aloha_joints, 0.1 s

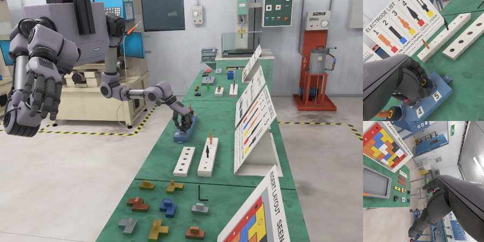R joints 25 32 122 -7 -104 -1, 483 -506 443, 2 -57 -82, 96 -23 19, 96, tips 15 -12 123, 26 105 124, 5 106 125, -16 106 122, -40 102 103. L joints -20 1 116 -6 -60 12, 364 293 67, 0 0 -100, -99 -17 0, 26, tips 15 -27 124, 22 -69 125, 5 -68 125, -11 -41 63, -27 -37 56. Torso joints 613. Base. Camera 1120 -871 666, -51 78 -38, 85 53 -6
[-0.356, 0.020, 2.030, -0.108, -1.041, 0.206, 0.27, 0.015, -0.027, 0.124, 0.022, -0.069, 0.125, 0.005, -0.068, 0.125, -0.011, -0.041, 0.063, -0.027, -0.037, 0.056, 0.439, 0.559, 2.128, -0.116, -1.811, -0.026, 1.00, 0.015, -0.012, 0.123, 0.026, 0.105, 0.124, 0.005, 0.106, 0.125, -0.016, 0.106, 0.122, -0.040, 0.102, 0.103, 0.613, 0.000, 0.000, 0.000]

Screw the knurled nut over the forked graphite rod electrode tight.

[-0.355, 0.244, 2.060, 0.362, -1.060, -0.224, 0.11, 0.015, -0.041, 0.121, 0.021, -0.062, 0.124, 0.005, -0.061, 0.123, -0.011, -0.041, 0.060, -0.027, -0.037, 0.054, 0.440, 0.559, 2.128, -0.116, -1.811, -0.026, 1.00, 0.015, -0.012, 0.123, 0.026, 0.105, 0.124, 0.005, 0.106, 0.125, -0.016, 0.106, 0.122, -0.040, 0.102, 0.103, 0.613, 0.000, 0.000, 0.000]
